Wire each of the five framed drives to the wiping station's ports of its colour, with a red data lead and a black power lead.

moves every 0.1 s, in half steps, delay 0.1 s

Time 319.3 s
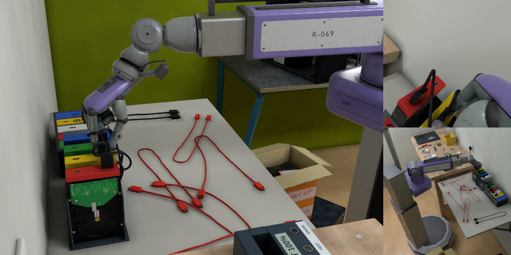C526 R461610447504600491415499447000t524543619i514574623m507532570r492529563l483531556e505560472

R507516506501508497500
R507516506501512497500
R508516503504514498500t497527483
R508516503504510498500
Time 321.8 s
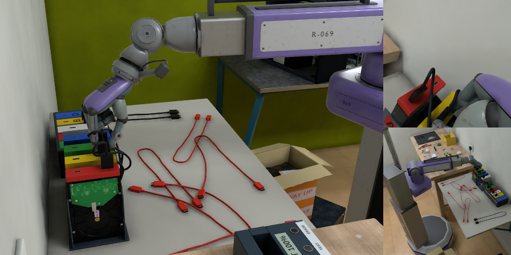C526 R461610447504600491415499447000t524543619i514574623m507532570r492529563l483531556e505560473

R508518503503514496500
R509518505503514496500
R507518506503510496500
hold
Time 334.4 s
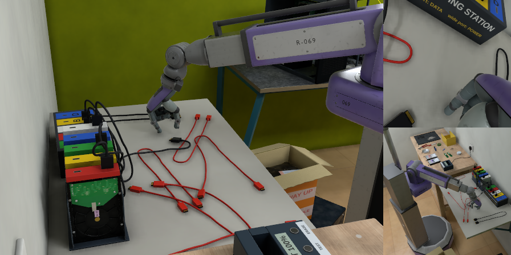C526 R485650551534594506406533509021t515520622i515575623m506536586r491532576l483532567e516587538

R490482516516520497500t500501500i500499500r500500501l500501504
R492490502533538491500l500501502
R493496490543548489500l500500502
R494498487548552489500
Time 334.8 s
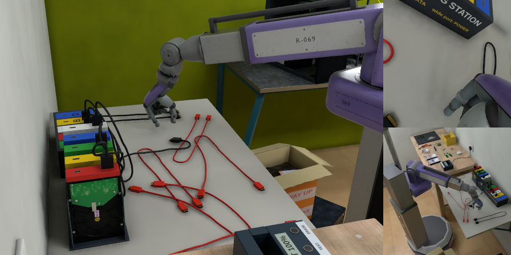C526 R484647555537592510409534524019t515521622i515574623m506536586r491532578l482532569e513585536

R494500487548552489500
R494500487550552488500
R492502488550552488500
R492502488548552489500
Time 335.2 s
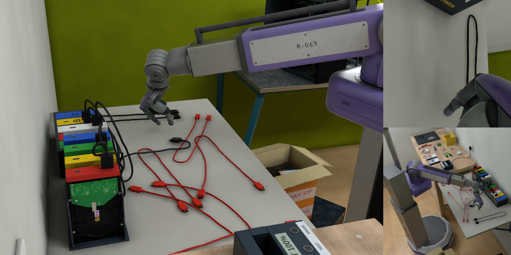C526 R483647553551583522427528563019t515521622i515574623m506536586r491531579l482532570e503589520

R492504488547554487500
R494504487543548489500
R496502491529532491500
R500502496514514496500
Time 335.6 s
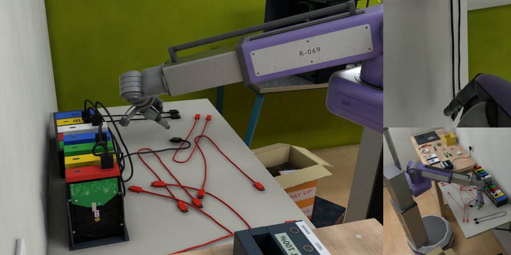C526 R482647551565571526456508589019t515521622i515574623m506536586r491531579l482532570e487599510

hold
R500498500
R500498500
R495486503496498497500t500503500i500499500
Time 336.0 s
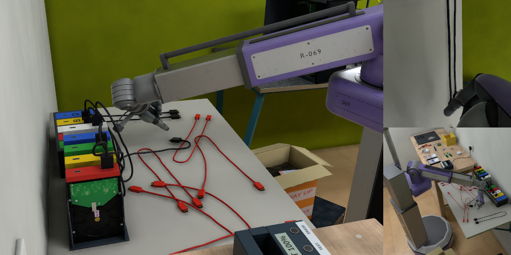C526 R482648551568568526461504592019t515521622i515574623m507536586r491531579l482532570e484601509

R486462504489494496500t500504500i500497500
R482450504476486491500
R485460501461476487500t500503500
R491476500450468484500i500498500
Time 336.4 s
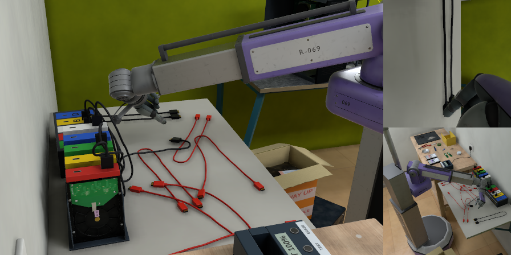C526 R480643551569568524459509591015t515524622i515572623m506536586r491531579l482532570e483595511

R496484500446462483500t500503499i500498500
R497486499447460485500t501518495i502483497m500499497r500499496l501500498
R499486498448456489500t499500500i499500500m500500501r500500499l500500501
R500484496450452493500t500504499i500496499m499500500r500500499l500500501
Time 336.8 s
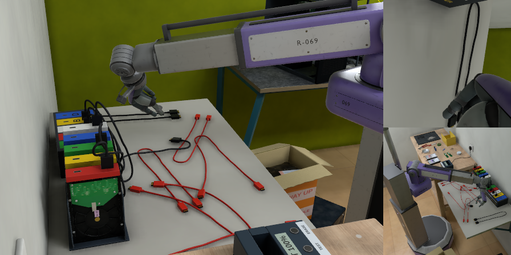C526 R478638551572567517442545568006t516530621i516566622m506536586r491531578l482532569e484585520

R505484496454450497500t499491502i499508501m500501502r500500501
R506486493458448500500t500494502
R508488494460446503500
R507488492462446509500
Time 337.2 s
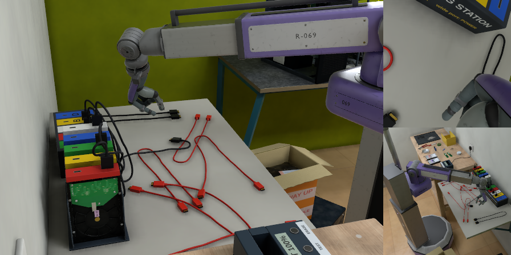C526 R478636550568571519427563527008t515529621i515567622m506537587r491531579l482532570e488578529

R510488493464444513500
R512490492466444518500
R514492491470442521500
R516492492473444526500
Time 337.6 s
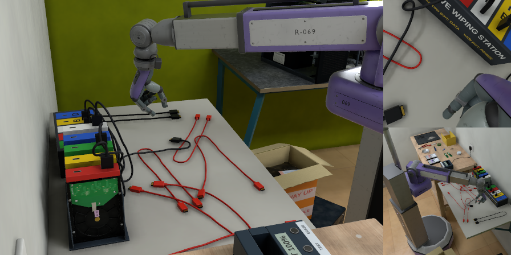C526 R479634549556579523421560488012t515526622i515569623m507537587r491531579l482532570e496574536

R520494491476444529500
R523496492480446532500
R524498489482446537500
R524500489486450542500
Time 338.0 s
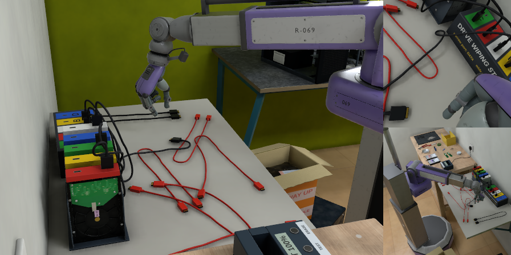C526 R482634547527593525426537444012t515526622i515569623m507537587r491531579l482532570e508573541

R526502490488452545500
R529506491493454547500
R531510490498456552500
R533514486501462555500
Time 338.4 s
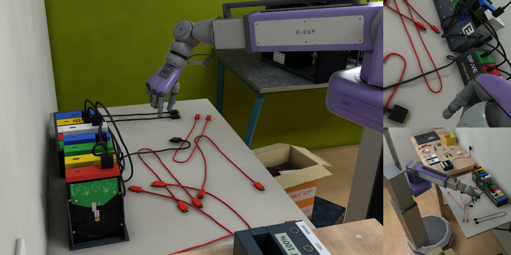C526 R485634545490597521442511419012t515526622i515569623m507537587r491531579l482532570e524577545

R533516486503466558500
R539524484503474554500
R544536481503482540500
R543544480502490523500
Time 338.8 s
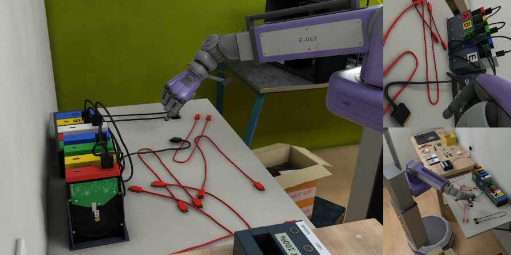C526 R489637542455588516459496409012t515526622i515569623m507537587r491531579l482532570e541586546

R532544483
R518534491
R507518497500500500500
hold
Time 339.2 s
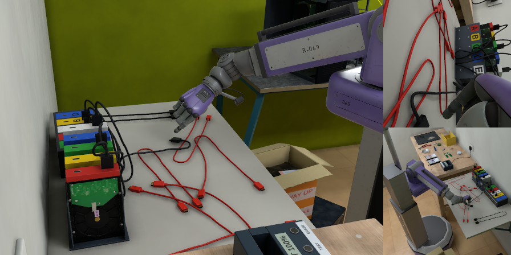C526 R496645539441580514466491406012t515526622i515569623m507537587r491531579l482532570e550595544

hold
hold
R495514498504498498500
R491528495505498497500
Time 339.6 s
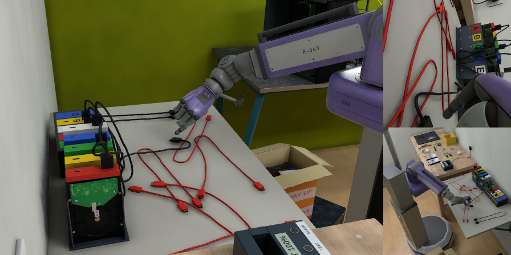C526 R497646538441580514466492406012t515526622i515569623m507537587r491531579l482532570e550596544

R492532497505498497500
R497524499
R500518500
R499512498
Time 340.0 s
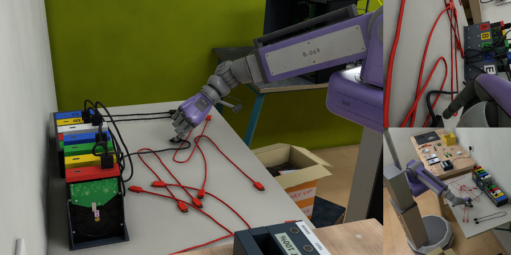C526 R495652538442580516467495406012t515526622i515569623m507537587r491531579l482532570e548600543

R499508498
R500506500
hold
R500502500t501500500
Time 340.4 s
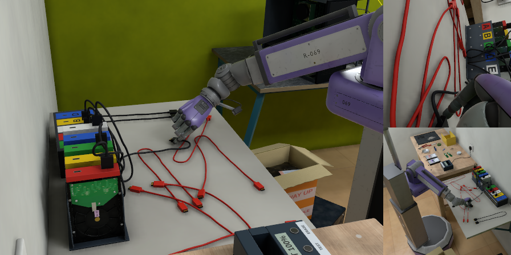C526 R495653538442580516467495406011t514526622i515569623m507537587r491531579l482532570e548601543

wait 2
Rt501504500
Rt501505500i500499500
Rt501505500
Rt502505500
Rt502505500i500499500
Rt502505500
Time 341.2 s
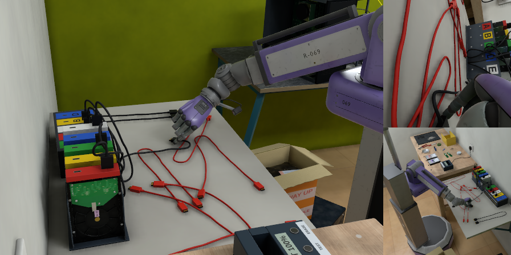C526 R495653538442580516467495406007t513530622i515568623m507537587r491531579l482532570e548601543

Rt502503499i501500500r500500499
Rt502508497i501494499m500499497r500499497l501500499
Rt503513495i502487498m500498496r500499496l501499496
Rt502509497i500490499m500498496r500499496l502499496
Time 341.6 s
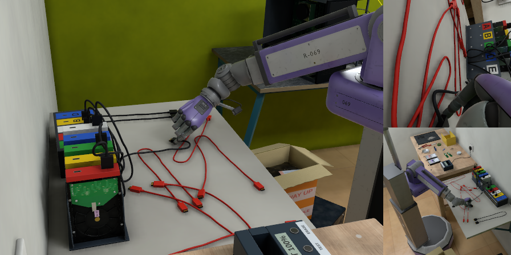C526 R495653538442580516467495406006t514532622i516569623m507537587r491531579l482532570e548601543

Rt502504498i500495499m500498496r500499496l502499496
Rt502504499m500498496r500499496l501499496
R500496500m500498496r500499496
R502492499m500499496r500499496l500500498
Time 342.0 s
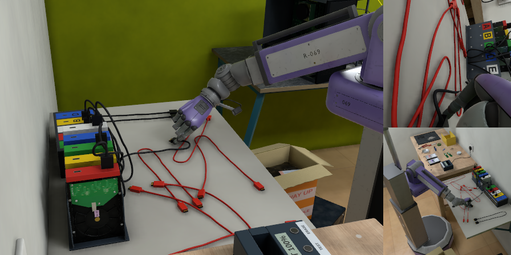C526 R495654538442580516467495406003t514533621i515568623m507534581r491530574l484530564e548601543

R502484499t501505499m500499496r500499496l500501498
R499476498
R499466498t500505498m500500497r500500496
R499456498
